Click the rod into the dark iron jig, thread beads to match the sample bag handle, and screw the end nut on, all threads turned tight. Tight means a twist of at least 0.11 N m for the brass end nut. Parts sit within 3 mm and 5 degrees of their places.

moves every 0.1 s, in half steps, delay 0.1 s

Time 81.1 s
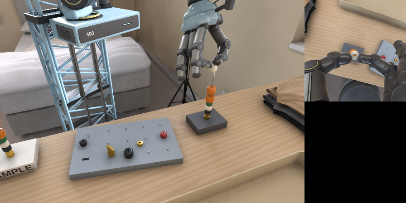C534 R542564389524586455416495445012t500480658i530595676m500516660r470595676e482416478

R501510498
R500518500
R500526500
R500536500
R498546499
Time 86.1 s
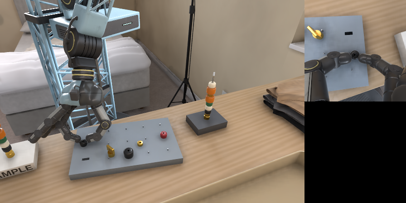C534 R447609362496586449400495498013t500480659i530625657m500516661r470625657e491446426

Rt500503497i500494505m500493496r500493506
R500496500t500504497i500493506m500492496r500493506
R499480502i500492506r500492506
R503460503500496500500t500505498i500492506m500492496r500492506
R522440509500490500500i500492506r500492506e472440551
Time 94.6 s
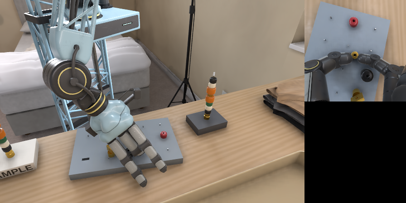C534 R488610359551585513533495406009t500482658i530619661m500515660r470617664e472453406

R503458503500508500500i500492506m500493497r500497502
R516436513500518500500t500505497i500492506r500496503
R533426525500528500500i500492505m500492496r500498501
R552426537500534500500i500492505r500499501
R567432547500536500500i500492505
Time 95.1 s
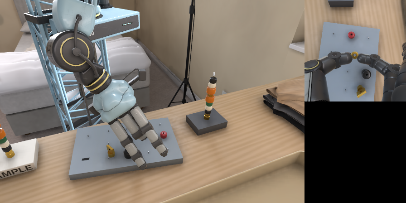C534 R494595364553585503515495401009t500482658i530607670m500514660r470607671e472438420

R575436553499536502500i500492505r500501499
R577438554499536502500i500492504
R577436554500536500500
R575436553500536500500
R575436553498536499500i500497501
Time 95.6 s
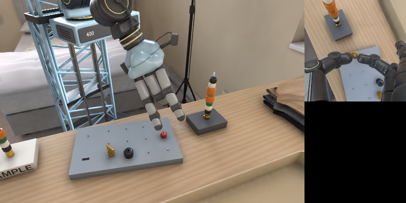C534 R514578377550585486481495402009t500482658i530597675m500514660r470603673e472421447

R577438554498536499500
R581444549500534500500
R582454543499530502500
R573474528499518502500
R557492515
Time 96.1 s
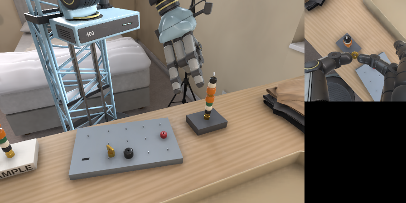C534 R534565389544585472455495411009t500482658i530595676m500514660r470603673e468413466

R531500504
R513500501
hold
hold
R500500500
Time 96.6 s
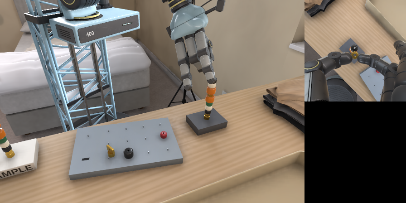C534 R538565390544585473455495411009t500482658i530595676m500514660r470603673e470413466

hold
R506500496501500498500
R520502489502500496500
R522504488
R516506492501500498500
R506510496
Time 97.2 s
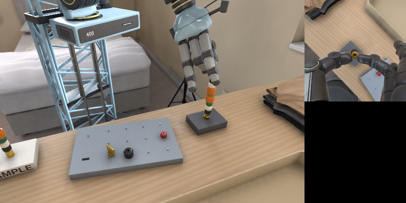C534 R542566388546585473455496411009t500482658i530595676m500514660r470603673e473415464

R501512498
R500516500
R500520500
R500518500t500503498m500496498r500503498
R500512500t500500501m500499500r500501500
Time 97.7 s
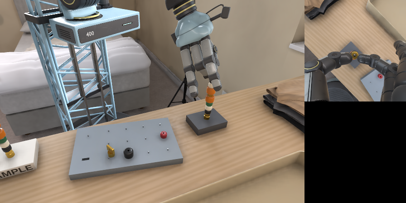C534 R542570388546585473455497411009t500482658i530595676m500514660r470603673e476417462

Rt500499500m500501500
hold
Rt500498500m500502500r500500501
Rt500498500i500502499m500502500r500500501
Rt500497500i500507497m500504500r500504498
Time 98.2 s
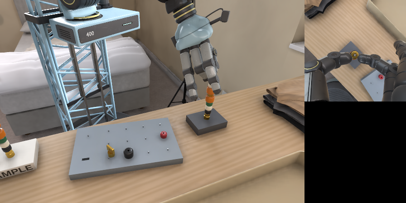C534 R542571388546585473455497411012t500480658i530595676m500516660r470602673e477417462

Rt500499500i500518490m500503500r500513491
R489498506502496501500i500520488r500517488
R468496515503488503500i500517488r500514490
R452498512502474505500i500512491r500507495e478492495
R450504496501458507500i500508493r500505495e504504491
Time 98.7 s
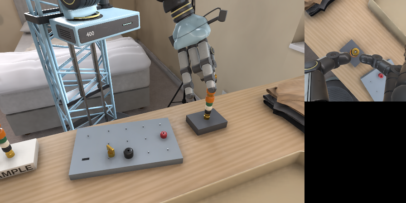C534 R538570390546586477460497408017t500479658i530617663m500519660r470618663e473416462

R452514484502448510500i500505496r500505495e530518484
R448520474504440512500r500505496e537530468
R441524465503432514500i500502499
R435526458500428515500
R436528456498426514500r500505496
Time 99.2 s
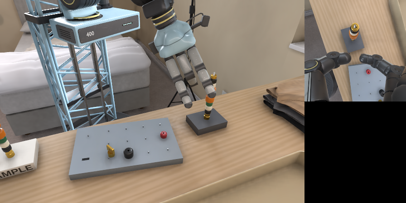C534 R524575384543590501513495401017t500479658i530625657m500519660r470621661e480423452

R437528459496426514500
R438528457494426515500
R440526458491428511500
R441526460489428511500e504528454
R438526461488428508500
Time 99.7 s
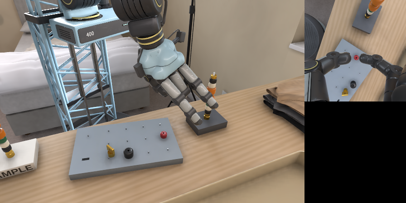C534 R508582374525595518572494431017t500479658i530625657m500519660r470624657e484432438

R438528461488428508500
R439526464487428505500
R442526463486426503500
R439526464485426500500e476508470
R439528464485428500500e467504469
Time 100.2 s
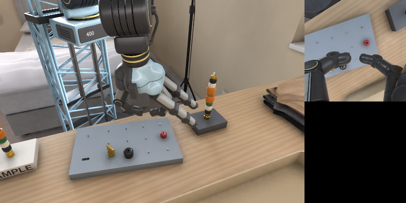C534 R492589365509598518599493486017t500479658i530625657m500519660r470625657e482436430

R437526463486428498500e459502468
R437526463486428496500e454500466
R438526466486430492500
R440526466489432491500
R454530474492448494500
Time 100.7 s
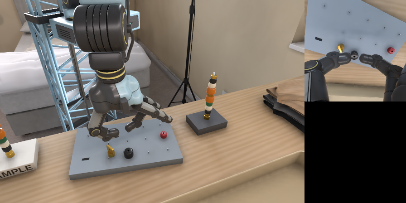C534 R475597354504600508582493556017t500479658i530625657m500519660r470625657e467437418

R474534485495470496500e487518475
R489526495497486497500e504514486
R496510498498496499500e504506495
Re502498501
hold
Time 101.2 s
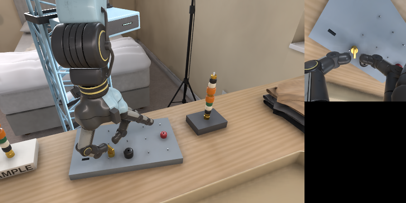C534 R469602351505600505568493573017t500479658i530625657m500519660r470625657e466440414

Rt500501500m500499500
R501506503t500501499m500498499
R503516503t500501500m500499500e514512497
R504522502t500501499m500498499e520516493
R502520501t500503499i500497502m500495498r500496503e520516493
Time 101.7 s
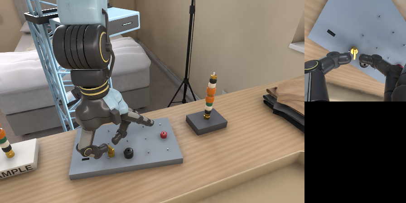C534 R470605351505600505569493572015t500480658i530625657m500518660r470625657e468442414

R498512499t500502500i500500499m500498500r500500499e517512496
R500508500t500504501i500501499m500496501r500501499e514508502
Rt500504500m500497501e510504502
Rt500504500m500496500
Rt500504500m500495500
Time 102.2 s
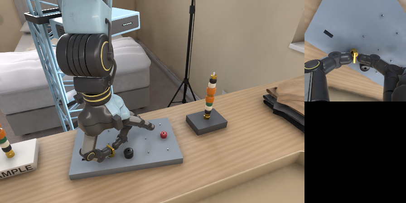C534 R470607351505600505569493572006t500484658i530625657m500513660r470625657e471444413

Rt500504500m500495500
R500498500t500500499i500499501m500498499r500499501
R499484502500502500500t500502497i500494505m500495496r500494505e510494513
R500466500500504500500t500504496i500493506m500491494r500493506e521486528
R511442505500514500500t500505497i500492506m500492495r500492506e525472545
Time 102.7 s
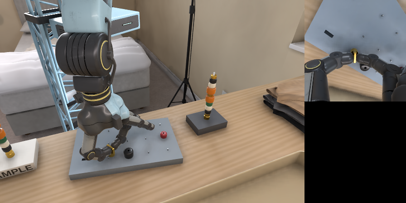C534 R470605351505600505569493572002t500485657i530622660m500510660r470621660e473443416

R524426510500524500500t500506498i500492506m500492496r500492506e524460558
R547424522499532502500i500492506r500492506e528458568
R569432533499534502500i500492505r500492505
R583442539500534500500i500492505r500492505
R586444538500534500500i500492505m500491495r500492505
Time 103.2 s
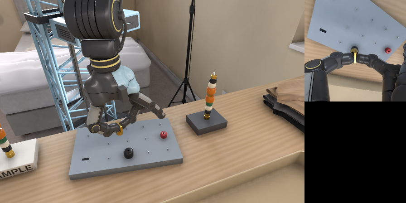C534 R481587356506600503585493552001t500486657i530609669m500510660r470609669e481433434

R586446538502534501500i500492505r500492505
R585446540502534501500i500492505r500492505
R585446540500534500500e525480571
R586444538500534500500e521480569
R588448539500532500500e522486568
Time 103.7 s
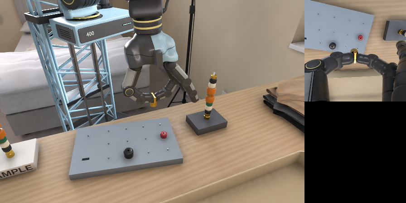C534 R504573367507600501597493523001t500486657i530599675m500510660r470599675e489427454

R592452540500532500500e524490566
R593460543500526500500e525496560
R593468543500518500500e526500552
R594478544500512500500e526506546
R593484543500510500500e529510540
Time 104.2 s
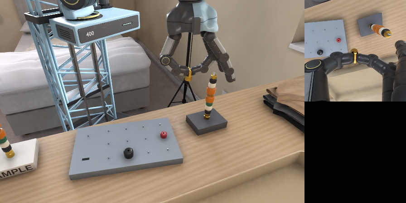C534 R528562378507600500600493500001t500486657i530598676m500510660r470598676e495426469

R579492535500506500500e526512530
R558502526e521512517
R532506516
R512504507
R502500501
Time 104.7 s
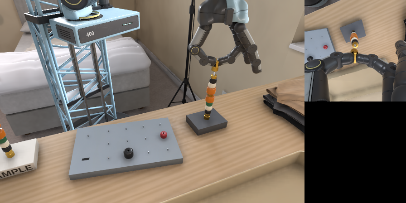C534 R544561386507600499600493496001t500486657i530598676m500510660r470598676e500429474

hold
hold
R500502506
R499506513
R499510513
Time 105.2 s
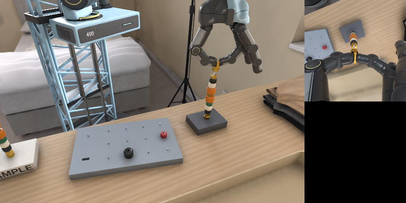C534 R544562386507600499600493496001t500486657i530598676m500510660r470598676e500428475

R500510506
R502510501
R500508500
R500510500
R500510500
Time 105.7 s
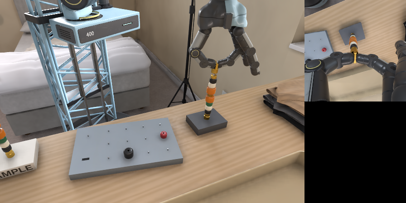C534 R544564388507600500600493496001t500486657i530598676m500510660r470598676e501429474

hold
hold
R500502500500536500500
R500502500500570500500e524514530
R501502503500584500500
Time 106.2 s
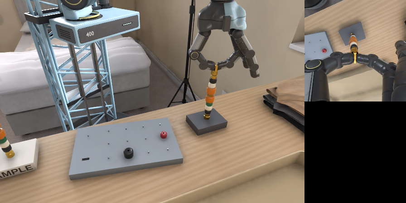C534 R544565387507600499598493480001t500486657i530598676m500510659r470598676e504431477

R500502500498586499500
R502500501497588501500e539526542
R504500502499582502500t500504498m500494497
R502500501500552500500t500501499m500498499e531526530
Rt500499500m500500499
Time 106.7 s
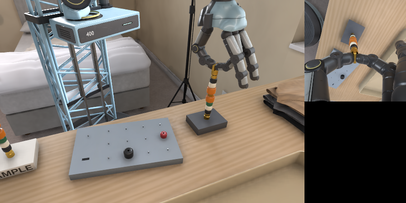C534 R543565387504600495558493419001t500486657i530598676m500510659r470598676e512437486

R502498501m500501500e515514515
R503496499e515514515
R503496499t500499500m500501500e511510511
R502494496t500497500m500503500e503504503
R500494496t500493499i500509495m500508500r500509495
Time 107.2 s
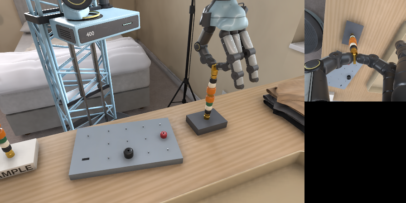C534 R544565388504600494555493417005t500483658i530598676m500512660r470598676e515440489

R502496496t500489500i500515491m500511500r500515491
R502496496t500486499i500519487m500512500r500519487
R502496496t500488501i500517488m500512500r500517488
R503494497t500489501i500512491m500512501r500512491
R503494497t500490505i500507494m500512504r500507494
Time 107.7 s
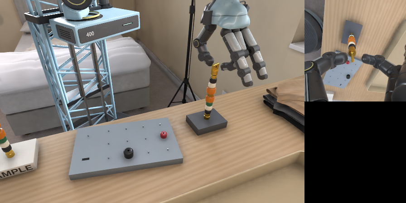C534 R544563387504600494556493417035t500469658i530619662m500527660r470619662e515440489

R502496494t500489510i500503497m500512509r500503497
R502496494t500490513i500502498m500511513r500502498
R502496494t500493509i500505496r500505496
R504494495t500495506
R505494493t500499501i500502498r500502498
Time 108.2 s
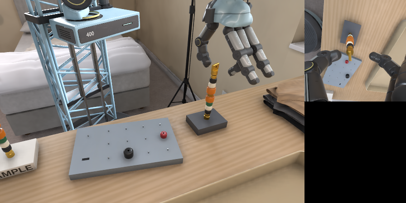C534 R545562385504600494555493417067t500454671i530623658m500544673r470623658e515440488

R505494493t500497501m500499500
R503494493t500501499
R503494493t500503498
R505494493t500503498
R505496493
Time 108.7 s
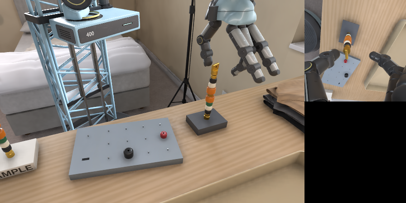C534 R546561383504600494555493417067t500453672i530624657m500544674r470624657e516441487

hold
R501498498
hold
hold
R516500502e515514511
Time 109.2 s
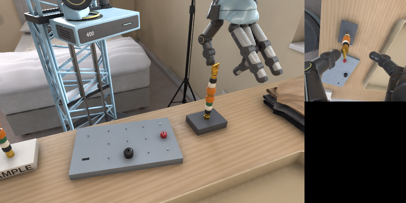C534 R547560383504600494555493417066t500454671i530624657m500544674r470624657e516441487

R532500502e530530517
R539502495e532534507
R533502479e522528490
R519500465e513520473
R504500458e507514468
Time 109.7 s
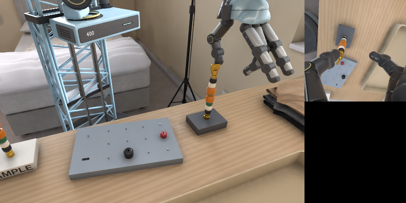C534 R555560381504600494556493417067t500453671i530624657m500544674r470624657e522448486

R488500462t500502500e502506470
R471502471e495498476
R462500486e489488489
R458500502e487482501
R466500520e485478515
